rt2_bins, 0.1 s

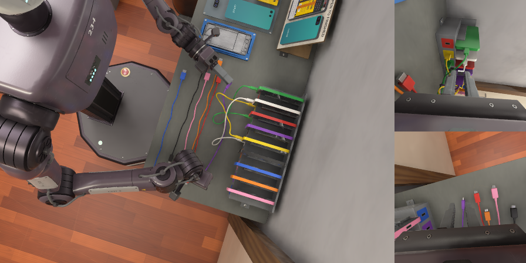R 431 -202 60, 19 -20 -96, -97 14 -22, 21. L 426 144 87, 89 -45 -9, 8 -3 100, 16. Base. Camera 429 -171 1334, -4 10 -99, 95 31 0

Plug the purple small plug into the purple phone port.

0 129 129 125 128 135 126 208 128 128 128 128 128 128 255 128 128 128
